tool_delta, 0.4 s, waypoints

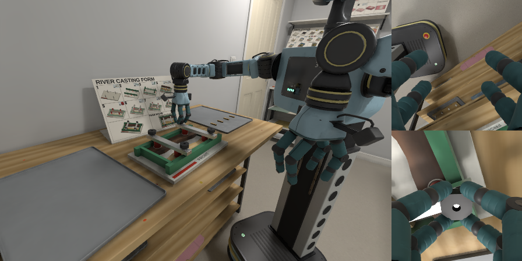R -61 279 775, 1 100 0, -53 1 85, 7, tips 19 -12 130, 19 11 129, -19 11 130, -19 -11 130. L 223 204 292, 0 100 0, -98 0 -17, 56, tips 19 36 131, 19 -36 131, -19 -36 131, -19 36 131. Base. Camera 376, 1 39 92, 100 -4 0

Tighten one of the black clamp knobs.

R500499498500501553505t500497500i500504500m500504500r500497500 L501500500501499500501i500500500m500500500r500500500 B500500500
